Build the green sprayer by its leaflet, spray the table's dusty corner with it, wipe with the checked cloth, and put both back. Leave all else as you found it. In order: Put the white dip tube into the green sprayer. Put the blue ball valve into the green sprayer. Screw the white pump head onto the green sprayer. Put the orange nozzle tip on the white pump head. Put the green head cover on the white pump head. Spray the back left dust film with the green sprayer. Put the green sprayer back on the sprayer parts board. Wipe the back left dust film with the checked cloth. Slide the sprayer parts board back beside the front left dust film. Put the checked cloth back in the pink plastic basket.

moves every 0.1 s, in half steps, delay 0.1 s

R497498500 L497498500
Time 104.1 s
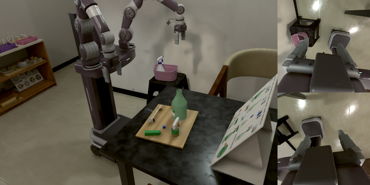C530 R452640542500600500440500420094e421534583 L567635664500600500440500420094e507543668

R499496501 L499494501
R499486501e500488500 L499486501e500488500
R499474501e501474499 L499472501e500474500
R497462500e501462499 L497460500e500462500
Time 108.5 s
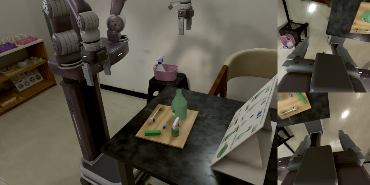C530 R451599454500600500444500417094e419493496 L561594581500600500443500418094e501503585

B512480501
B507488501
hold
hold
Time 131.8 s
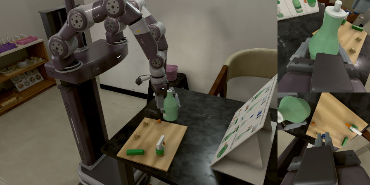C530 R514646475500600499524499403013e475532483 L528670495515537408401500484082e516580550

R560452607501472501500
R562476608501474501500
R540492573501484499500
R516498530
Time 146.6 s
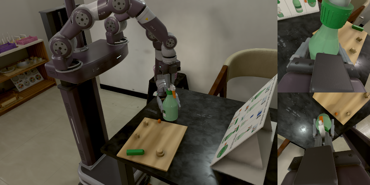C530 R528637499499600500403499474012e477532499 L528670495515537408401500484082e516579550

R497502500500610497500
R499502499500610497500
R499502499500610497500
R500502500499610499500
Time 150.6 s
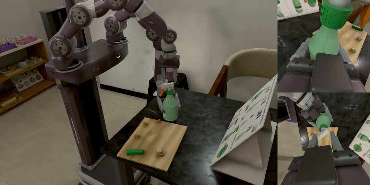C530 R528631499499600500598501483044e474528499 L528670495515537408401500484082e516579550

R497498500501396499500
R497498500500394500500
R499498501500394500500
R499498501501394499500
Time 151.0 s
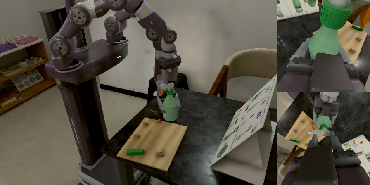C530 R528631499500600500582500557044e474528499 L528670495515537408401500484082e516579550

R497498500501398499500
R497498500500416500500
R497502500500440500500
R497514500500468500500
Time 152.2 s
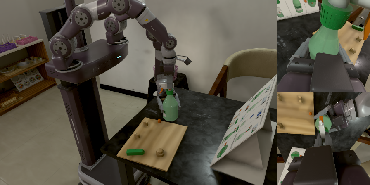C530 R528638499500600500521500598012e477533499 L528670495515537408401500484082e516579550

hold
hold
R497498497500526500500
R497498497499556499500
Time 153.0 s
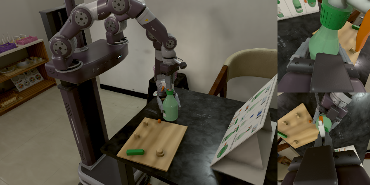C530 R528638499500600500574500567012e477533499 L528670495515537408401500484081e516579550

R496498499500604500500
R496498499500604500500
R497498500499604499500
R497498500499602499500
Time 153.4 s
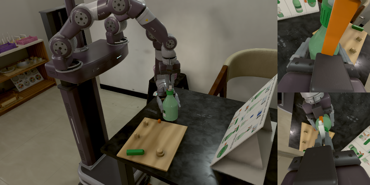C530 R528638499500600500600500497012e477533499 L528670495515537408401501484081e516579550

R497498500500602497500
R497498500500604497500
R497498500500602500500
R497498500500602500500
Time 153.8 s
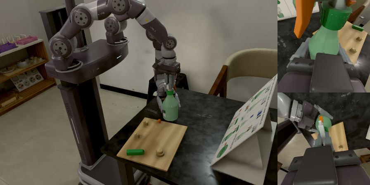C530 R528638499499600499571500429012e477533499 L528670495515537408401501484081e516579550

R497498500500604497500
R497498500500604497500
R499498501499604499500
R499498501499602499500
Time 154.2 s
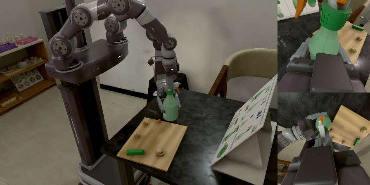C530 R527639499499600500502500400012e477533499 L528670495515537408401501484081e516579550

R499498501500602497500
R497498500500604497500
R500498500499604499500
R500498500499604499500
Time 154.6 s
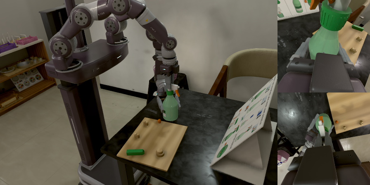C530 R527639499499600500433500426012e477534499 L528670495515537408401501484081e516579550

R500498500499602499500
R499498499499604496500
R499498499497604497500
R499498499499602499500
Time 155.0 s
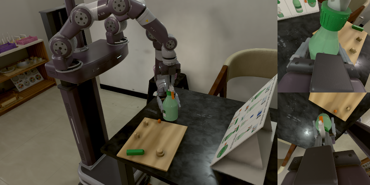C530 R528639499499600501400499492012e477534499 L528670495515537408401501484081e516579550

R499498499499588499500
R499498499499572499500
R499498499499558499500
R497498500499546499500
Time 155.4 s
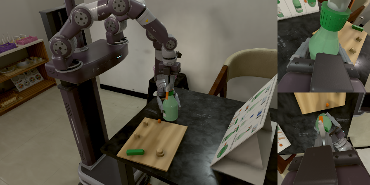C530 R528639499499600501413499550012e477534499 L528670495515537408401500484081e516579550

R497498500499540499500
R497498500499540499500
R499498499499540499500
R499498499499540499500
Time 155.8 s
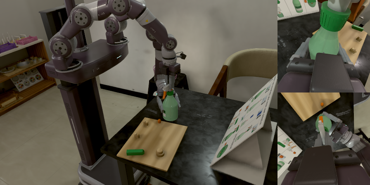C530 R528639499500600500433499574012e477534499 L528670495515537408401500484081e516580550

R499498499499540499500
R499498499499540499500
R499498499499542499500
R497498500500540497500
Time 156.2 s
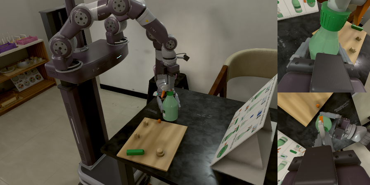C530 R528639499499600500456500590012e477534499 L528670495514537408401500486082e516580550

R497498500500490500500 L499498499500500500500
hold
L496498499
hold
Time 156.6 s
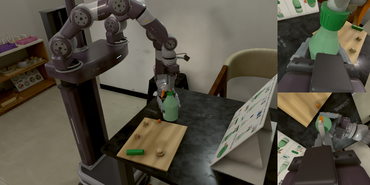C530 R528639499500600500456500590012e477534499 L528670495514537408401501485081e516580550

hold
R497498500500510500500
R497498500500520500500
R497498500500518500500
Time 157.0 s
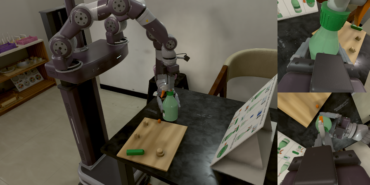C530 R528639499499600500460500591012e477534499 L528670495513537408401500487081e516580550

hold
hold
R497498500501500499500
R497498500500498500518
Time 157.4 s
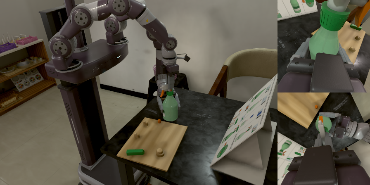C530 R528639499499600500463500593012e477534499 L528670495512537408401500487081e516580551

R497498500500498500500
hold
hold
R496494499
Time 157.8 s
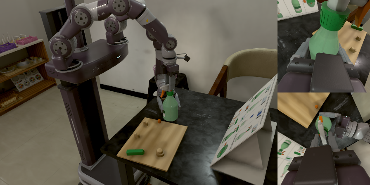C530 R528639499499600499462500593030e477534499 L528670495513537408401501486081e516579550

R494474497500498500500
R490452493503490500500
R476446482504460499500
R459454468504426499500
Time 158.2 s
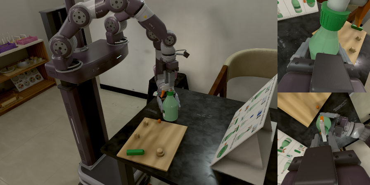C530 R527632498500600501456499590030e475530499 L528670495513537408401501486081e516579550

R450462459506408497500
R449466458506406497500
R453472462504406496500
R454482466503404494500
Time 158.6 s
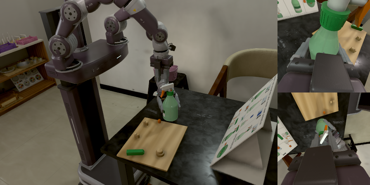C530 R517625490502600504411500545030e467520493 L528670495513537408401501486081e516580550

R463498472501404493500
R470514476501402493500
R480530483503400491500
R484544490501398490500
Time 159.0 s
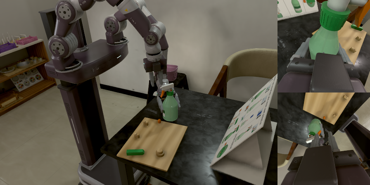C530 R510626484504600507403505476030e462517489 L528670495513537408401501486081e516580550

R490558496500398489500
R494568500498398487500
R499572501498396484500
R499572501498394484500
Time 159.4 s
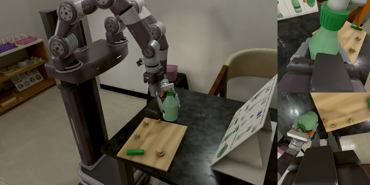C530 R509639484505599510446512417030e466523486 L528670495513537408401501486081e516579550

R499574501497394483500
R499574501496396482500
R499574501496396479500
R501572501496396479500
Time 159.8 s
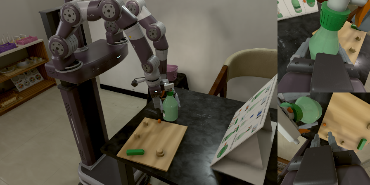C530 R509655484508599513520511403030e470536484 L528670495513537408401501486081e516579550

R501574501494394477500
R499568501493402479500
R499542501497438486500
R499514501499478493500
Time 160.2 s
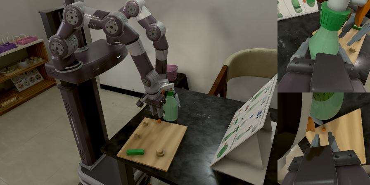C530 R509670484511598516580501440030e471551483 L528670495513537408401501486081e516579550

hold
hold
R500496500500500500500
hold
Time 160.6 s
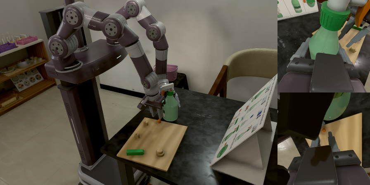C530 R509671484512598516582499443030e471553483 L528670495513537408401501486081e516580550

R500506503
R503522506
R504530507
R504530507
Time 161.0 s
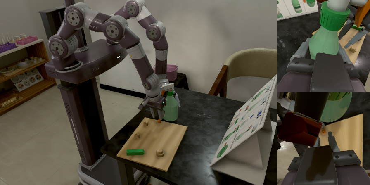C530 R510674485512598517582500443030e471555483 L528670495513537408401501486081e516579550

R503528506
R501528507
R500520506
hold
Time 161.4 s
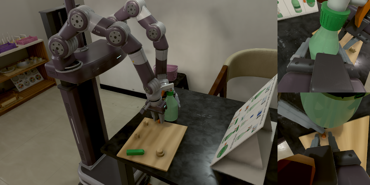C530 R511680486512598517582500443030e473561484 L528670495513537408401501486081e516579550

R499500499
hold
hold
R499498501500500500470
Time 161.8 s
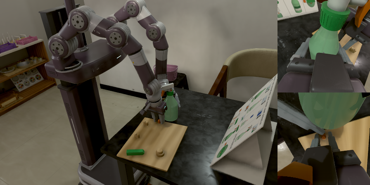C530 R511681486512598517582500443030e473562484 L528670495513537408401501486081e516579550

hold
hold
hold
hold
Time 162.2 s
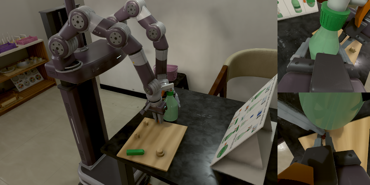C530 R511681486512598517582500443014e473562484 L528670495513537408401501486081e516579550

hold
R496478496499500499500
R493458490493498496500
R484456476474492483500
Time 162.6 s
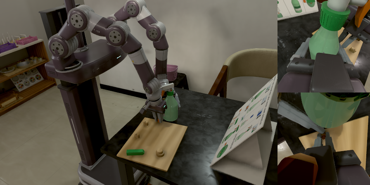C530 R511678486513598516582498443014e473561484 L528670495513537408401501486081e516579550

R481466465459488471500
R484478470464490471500
R488488480481496476500
R491492483490500479500e436518508
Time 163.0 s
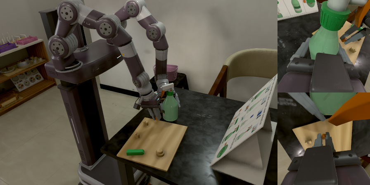C530 R508672480530595495583472452014e464553488 L528670495513537408401501486081e516580550

R493492487494502480500e452510503
R494490494497500480500e477502500
R496490493497500480500e487496496
R494490492496500482500e491496494
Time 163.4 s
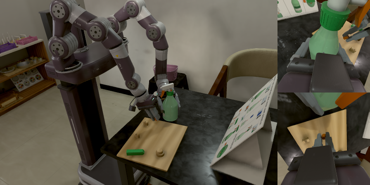C530 R508670477543590491578458453014e453555489 L528670495513537408401500486081e516579550

R491488489493500473500
R491476480485500452500
R491464477480498435500
R493454485475496428500
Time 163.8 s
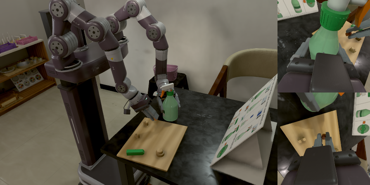C530 R506666474565575485564436457014e452555488 L528670495513537408401501486081e516580550

R496446496481490431500e513558479
R499444513491476441500e512548453
R506440528500460449500e509538433
R512438542500450455500e509530425
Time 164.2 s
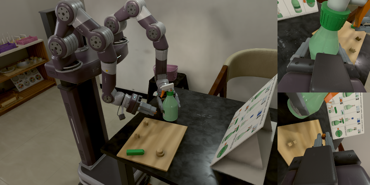C530 R506655475592538489534410471014e454564482 L528670495513537408401501486081e516580550

R513436549495442456500e505524429
R512438554488438458500
R508440552481436459500
R506444551478434462500
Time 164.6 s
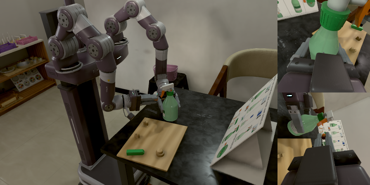C530 R509643485596510527514402486014e455568469 L528670495513537408401501486081e516579550

R502456541480442472500
R499476521487466485500
hold
hold
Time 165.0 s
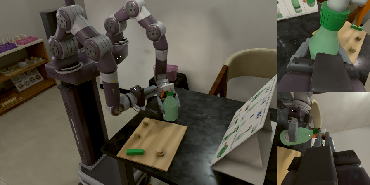C530 R509635492583500556500400500014e454567464 L528670495513537408401501486081e516579550

R507500499
R514498497499498501500
R517498500
R516496501
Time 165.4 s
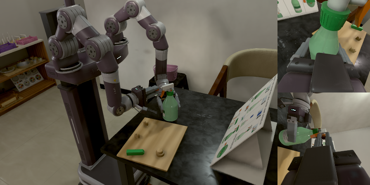C530 R511635491582501557501400500014e455567464 L528670495513537408401501486081e516580550

R513498504
R511498506
R513498507
R516498507
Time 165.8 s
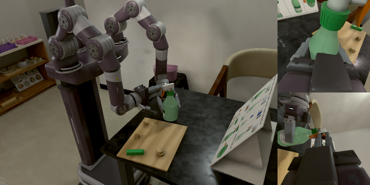C530 R514635492582500557501400500014e457567465 L528670495513537408401499486081e516580550

R516500507
R518500507
R518500510
R518500510
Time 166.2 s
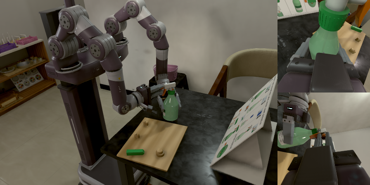C530 R517635493582500557500400500014e458568467 L529670495513537408401497485081e517580551

hold
hold
R500500500
R491498497
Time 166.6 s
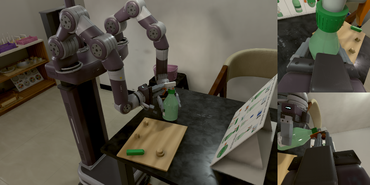C530 R519635494582500557500400500015e459568468 L528670495513537408401499485081e517580551

R483498495
R480498495
R487498496
hold
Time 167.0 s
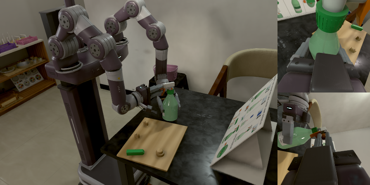C530 R516635493583501556501400500014e458567467 L528670495513537408401501486081e516579550

hold
hold
R487498496
R477498492
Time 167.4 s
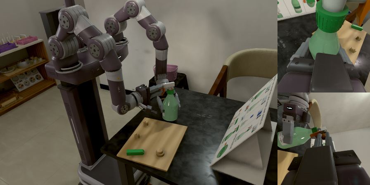C530 R516635493582501557501400500014e457567466 L528670495513537408401501486081e516579550

R473498490
R474498492
R483498495
hold
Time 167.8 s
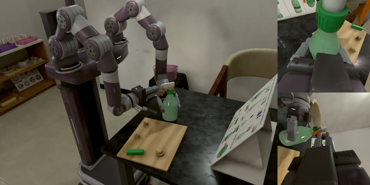C530 R510635491583501556501400500014e455567464 L528670495513537408401501486081e516579550

hold
hold
R496500496500512500500
R493500493500524500500 L497500500499500501513
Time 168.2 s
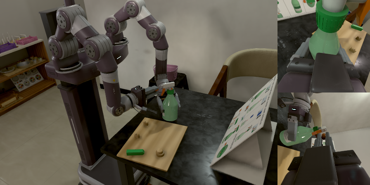C530 R510635490583501556501400500014e454567463 L528670495513537408401501486081e516579550

R490500493501530499500
R489498494500528497500
R491498497499518499500
hold
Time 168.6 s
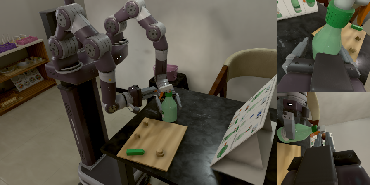C530 R508635489592500539500400500014e453567467 L528670495513537408401500486094e516580550

hold
hold
hold
hold
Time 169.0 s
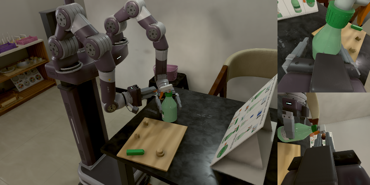C530 R508635489593500538500400500014e454567468 L528670495513537408401500486094e516580550

R499500501
hold
hold
hold
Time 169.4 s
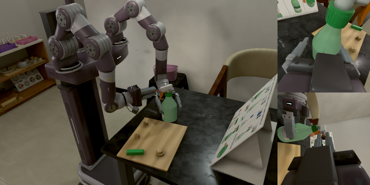C530 R509636489593500538500400500014e454567468 L528670495513537408401500486094e516580550

L494498492
L491498483
L493498487
L496498496
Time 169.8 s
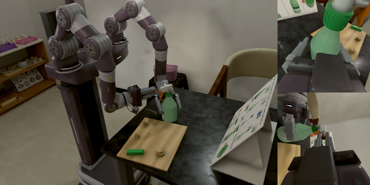C530 R509636489593500538500400500014e454567468 L527670492513537408401500486094e515580549

hold
L499498501500500500460
L499498501500500500460
L499498501500500500460
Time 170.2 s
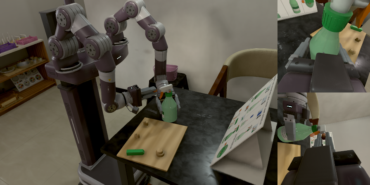C530 R509636489593500538500400500014e454567468 L527670492513537408401500486081e515580548

L500498500500500500490
L500498500500500500490
L499498501500500500490
L497498500
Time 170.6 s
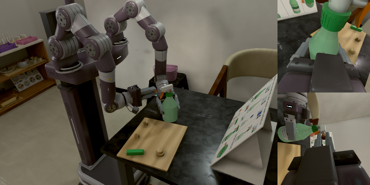C530 R509636489593500538500400500014e454567468 L527670492513537408401500486081e515580548

hold
hold
hold
L499498501
